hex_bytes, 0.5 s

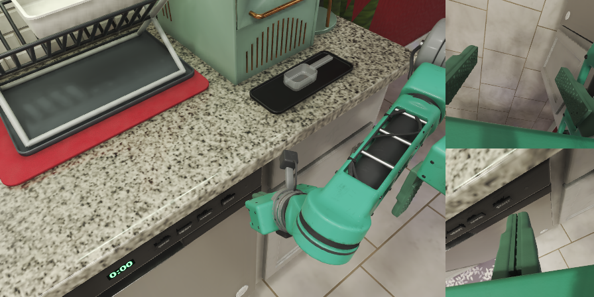R 33 582 393, -34 68 65, 92 10 38, 0. L 251 423 219, 0 100 0, -60 0 80, 104. Camera 1466, -4 74 67, 100 6 0

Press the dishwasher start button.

6A970698395A964572FF0800800800800800800000
